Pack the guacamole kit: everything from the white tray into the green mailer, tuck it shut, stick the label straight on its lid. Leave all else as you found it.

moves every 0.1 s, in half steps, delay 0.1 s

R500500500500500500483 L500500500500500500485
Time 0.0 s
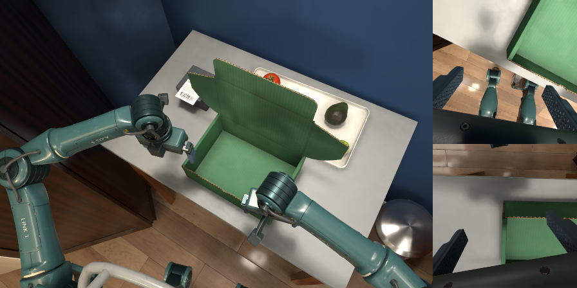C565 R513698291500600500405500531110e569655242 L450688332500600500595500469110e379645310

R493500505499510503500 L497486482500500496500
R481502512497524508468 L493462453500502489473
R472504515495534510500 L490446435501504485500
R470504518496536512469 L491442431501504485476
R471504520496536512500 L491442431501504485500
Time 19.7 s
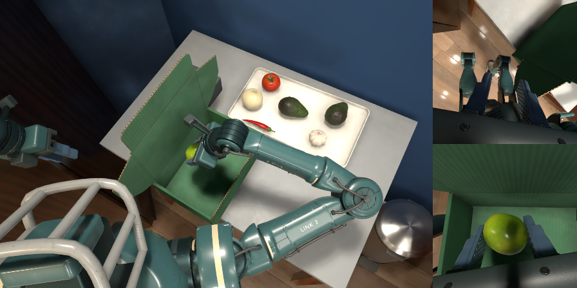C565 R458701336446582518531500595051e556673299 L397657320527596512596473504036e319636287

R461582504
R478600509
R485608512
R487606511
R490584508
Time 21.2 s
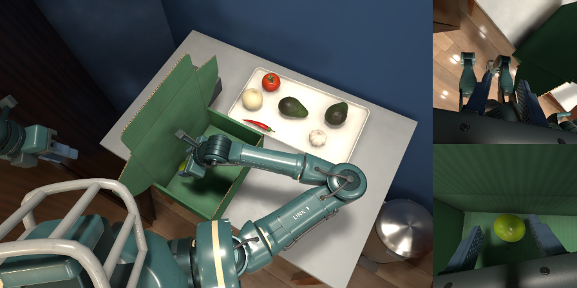C565 R454713336445582517530500595064e554677303 L397657320527596512596473504036e319636287

R542428503502492493500
R563452512502484489500
R583476522504478483500
R597492529505474481500
R603500533507472478500
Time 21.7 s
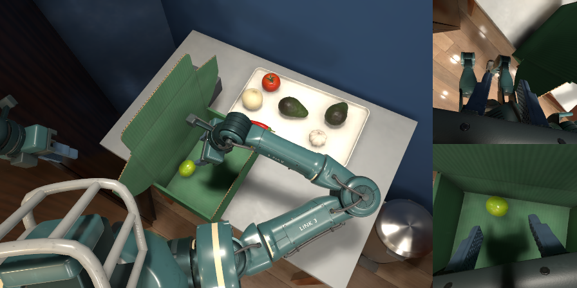C565 R473701340453587512514494599064e559674295 L397657320527596512596472504036e319636287

R603504535507470478500
R606504536507470478500
R608504536506472476500
R606506536506472476509
R606506536506472476500
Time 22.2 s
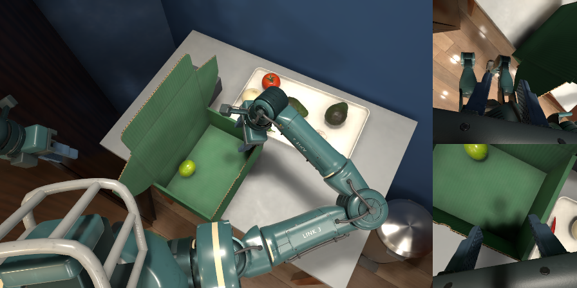C565 R498702349467594507487488598064e560675290 L397657320527596512596472504036e319636287

R609504538508470476516e499494496
R607502538508470476500
R607502538508472476507
R607506538508472476500
R607508538506472476503
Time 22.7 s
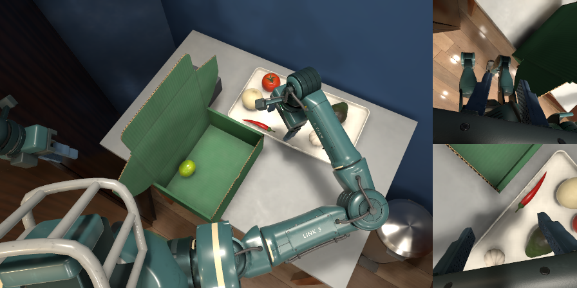C565 R527702359485599507458487590088e560674290 L397657320527596512596473504036e319636287

R607512538506472476500
R605518539508470476500
R605524539508470476500
R605528539508472476500
R603530540508472476500
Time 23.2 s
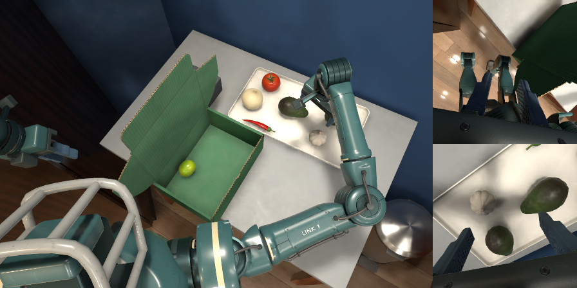C565 R558707370504599512431494572091e560675292 L397657320527596512596472504036e319636287

R595530536508472476500
R560520522504482483500
R523506509
hold
hold
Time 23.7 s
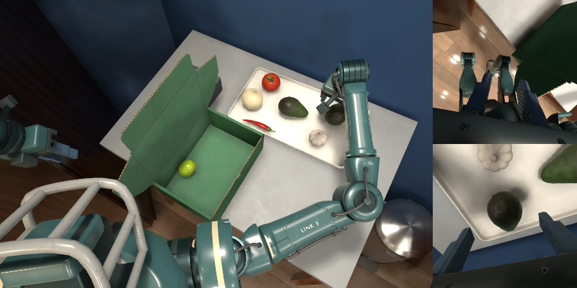C565 R571711374513598516422500562091e559676294 L397657320527596512596472504036e319636287

R505536509
R511570513502500499497e500504500 Le502500499
R514582514
R511572513500502500497
R508562510500500500500
